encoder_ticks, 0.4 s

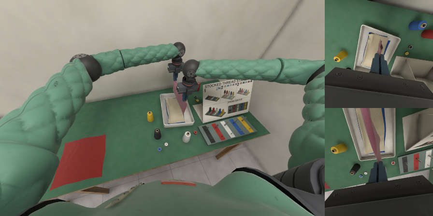R joints 85 57 -95 128 82 -84 68, 603 -222 245, 0 0 -100, 6 -100 0, 2. L joints 85 5 -91 76 85 -87 -105, 818 -208 244, 0 0 -100, 6 -100 0, 2. Torso joints 791. Base. Head -8 50. Camera 142 -16 745, 63 -9 -77, -14 -99 0
3021,2697,967,3500,2982,1089,2817,2,3011,2109,1010,2917,3014,1060,850,2,791,0,0,2048,1956,2616

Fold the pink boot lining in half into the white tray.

2985,2743,955,3492,2944,1113,2832,4,2983,2033,1002,2835,2990,1081,784,4,791,0,0,2048,1956,2616
